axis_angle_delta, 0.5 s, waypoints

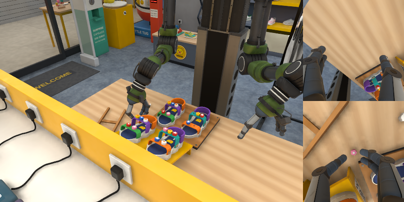R 504 -115 41, -1 0 -100, -96 26 1, 32, tips 0 -25 145, 12 23 147, -12 24 147. L 415 388 135, 0 0 -100, 71 -71 0, 126, tips 0 75 146, 12 -74 146, -12 -74 146. Base. Camera 1102 438 691, -64 -51 -57, -60 80 -3

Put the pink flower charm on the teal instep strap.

right position: 0.1 -0.1 -1.3; rotation: -0.31 -0.95 0.00 0.3; gripper: 2.7; thumb: 0.0 0.4 0.0; index: 0.0 -0.4 0.0; middle: 0.0 -0.5 0.0
left position: 0.0 0.1 0.0; thumb: 0.0 0.0 0.0; middle: 0.0 0.0 0.0
base: 0.0 0.0 0.0
